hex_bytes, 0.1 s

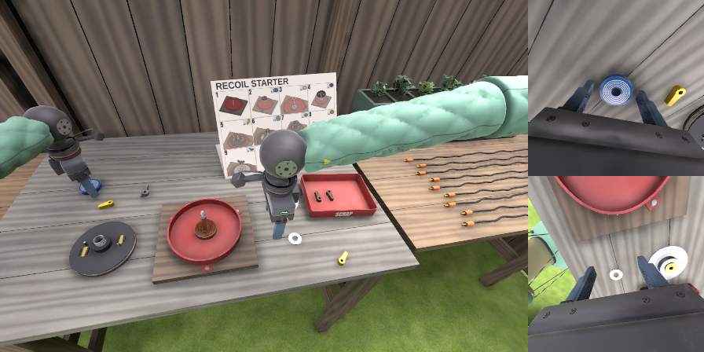R 52 478 332, 0 100 0, -19 0 98, 74. L -492 544 482, 0 100 0, 67 0 -75, 76. Base. Camera 560, 4 70 71, 100 -6 0

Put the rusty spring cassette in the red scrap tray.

92683C7668008008004568017FC8048008008004F58007FF7FD
